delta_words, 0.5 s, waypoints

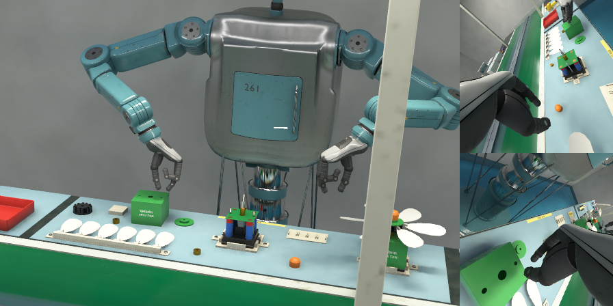R -153 701 1822, -11 96 -26, 99 14 10, 5, tips 15 32 124, 16 61 125, 7 44 74. L 285 607 1617, 0 100 -1, 97 0 25, 16, tips 15 -25 124, 16 -68 125, 7 -44 74. Base. Camera 810, 1 31 95, 100 -5 0

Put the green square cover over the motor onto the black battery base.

R left 39 up 1 away 17 tipaway 14 cw 15 tipright 9 open 1t500500500i500499500m500500500 L close 1t500500500i500500500m500500500
